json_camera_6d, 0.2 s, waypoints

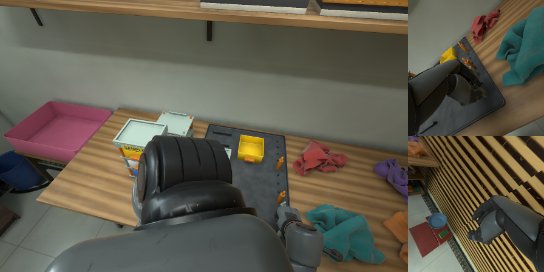R 420 702 -115, -1 69 73, 97 -16 16, 28, tips 17 24 124, 25 69 125, 6 68 125, -13 41 67. L 269 309 660, -1 70 71, -24 69 -68, 9, tips 17 -34 123, 25 -60 125, 6 -59 124, -13 -40 63. Base. Head 80 45. Camera 749, 0 -70 -71
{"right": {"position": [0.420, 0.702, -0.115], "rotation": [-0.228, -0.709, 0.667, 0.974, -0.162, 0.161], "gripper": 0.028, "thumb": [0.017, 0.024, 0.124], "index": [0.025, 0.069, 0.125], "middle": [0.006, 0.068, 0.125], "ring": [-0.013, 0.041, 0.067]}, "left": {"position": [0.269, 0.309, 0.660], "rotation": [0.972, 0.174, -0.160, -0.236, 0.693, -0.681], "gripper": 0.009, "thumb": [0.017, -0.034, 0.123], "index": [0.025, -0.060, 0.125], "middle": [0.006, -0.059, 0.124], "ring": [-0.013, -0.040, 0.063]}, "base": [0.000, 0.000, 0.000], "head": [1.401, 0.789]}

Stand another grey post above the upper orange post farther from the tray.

{"right": {"position": [0.420, 0.703, -0.114], "rotation": [-0.232, -0.706, 0.669, 0.973, -0.162, 0.166], "gripper": 0.027, "thumb": [0.017, 0.024, 0.123], "index": [0.025, 0.069, 0.125], "middle": [0.006, 0.068, 0.125], "ring": [-0.013, 0.041, 0.065]}, "left": {"position": [0.269, 0.300, 0.650], "rotation": [0.969, 0.180, -0.166, -0.245, 0.691, -0.680], "gripper": 0.000, "thumb": [0.020, -0.054, 0.115], "index": [0.024, -0.047, 0.120], "middle": [0.006, -0.050, 0.120], "ring": [-0.013, -0.040, 0.059]}, "base": [0.000, 0.000, 0.000], "head": [1.394, 0.789]}
